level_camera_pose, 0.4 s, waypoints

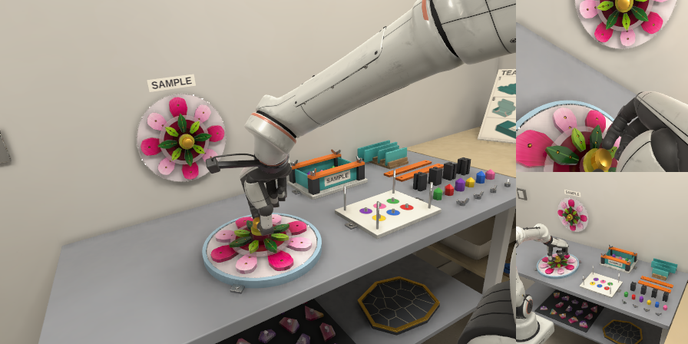R -33 368 640, 0 100 0, -23 0 97, 18, tips 24 39 154, 24 94 156, 9 62 105, -14 58 93, -30 56 84. Base. Camera 426, -4 34 94, 99 11 0
R492592410500600500477500597018t500500500i500500500m500500500r500500500l500500500 B500500500

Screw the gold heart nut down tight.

R495592414500600500477500597018i500500501m500500501r500500499
